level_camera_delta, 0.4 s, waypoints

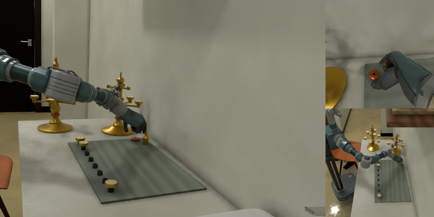R -95 433 1536, 2 86 51, 100 0 -4, 43, tips 15 7 125, 16 87 126, 6 43 74, -10 40 66, -21 39 60. Base. Camera 495, 1 20 98, 100 -7 0

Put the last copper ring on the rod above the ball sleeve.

R501504500500500500499t500502500i500499500m500500500r500500500l500500500 B500500500
